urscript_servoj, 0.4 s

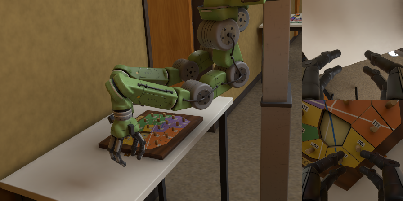R joints -46 41 16 47 133 130 60, 479 222 64, 0 0 -100, -49 87 0, 30, tips 18 -23 147, 18 23 147, -18 21 146, -18 -22 146. L joints 49 -20 82 52 117 151 126, 348 503 105, 1 0 -100, -53 -85 0, 46, tips 18 31 147, 18 -31 146, -18 -31 146, -18 30 146. Torso joints 703. Base. Camera -129 1424 657, 35 -88 -32, -93 -34 -10
servoj([-0.8101, 0.7127, 0.2779, 0.8192, 2.3236, 2.2678, 1.0484]) # right
rq_move(195) # right
set_thumb([0.018, -0.023, 0.147]) # right
set_index([0.018, 0.023, 0.147]) # right
set_middle([-0.018, 0.021, 0.146]) # right
set_ring([-0.018, -0.022, 0.146]) # right
servoj([0.8524, -0.3418, 1.4296, 0.9098, 2.0506, 2.6404, 2.2059]) # left
rq_move(162) # left
set_thumb([0.018, 0.031, 0.147]) # left
set_index([0.018, -0.031, 0.146]) # left
set_middle([-0.018, -0.031, 0.146]) # left
set_ring([-0.018, 0.030, 0.146]) # left
set_torso([0.703])
set_base([0.000, 0.000, 0.0000])

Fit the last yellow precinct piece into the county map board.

servoj([-0.6243, 0.6030, 0.3918, 0.8680, 2.2546, 2.3702, 0.7943]) # right
rq_move(193) # right
set_thumb([0.018, -0.024, 0.147]) # right
set_middle([-0.018, 0.023, 0.147]) # right
set_ring([-0.018, -0.023, 0.146]) # right
rq_move(163) # left
set_thumb([0.018, 0.031, 0.146]) # left
set_index([0.018, -0.031, 0.147]) # left
set_base([0.000, 0.000, -0.0002])
